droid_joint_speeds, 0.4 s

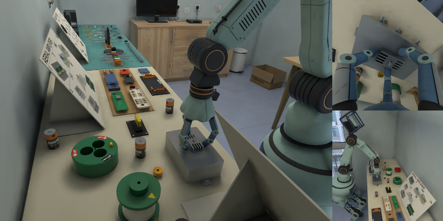R joints -19 5 125 -5 39 -90, 330 121 889, 1 0 -100, -40 92 0, 53, tips 0 -35 147, 31 18 147, -29 17 147. Torso joints 186. Base. Camera 401 634 1287, 2 -86 -51, -100 -6 6

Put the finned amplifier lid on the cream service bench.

[0.00, 0.00, 0.00, 0.00, 0.00, 0.00, 0.73, 0.000, 0.017, 0.000, -0.015, -0.009, -0.001, 0.016, -0.009, 0.000, 0.000, 0.000, 0.000, 0.000]
